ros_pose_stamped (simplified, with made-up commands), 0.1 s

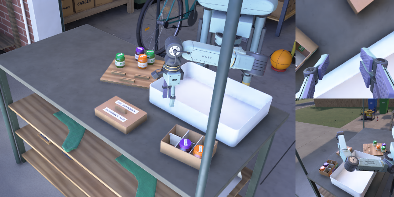R 689 -176 131, 1 0 -100, -87 -50 -1, 57. Base. Camera 1828 72 957, -78 -24 -58, -31 95 3
pose: {position: {x: 0.6886, y: -0.1760, z: 0.1313}, orientation: {x: -0.866, y: 0.499, z: -0.003, w: 0.003}}
gripper: {position: 0.0574}
base: {forward: 0.0000, left: 0.0000, turn_left: 0.000}

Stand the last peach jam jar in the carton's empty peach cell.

pose: {position: {x: 0.6432, y: -0.2066, z: 0.1309}, orientation: {x: -0.866, y: 0.499, z: 0.000, w: 0.000}}
base: {forward: -0.0003, left: -0.0001, turn_left: 0.000}
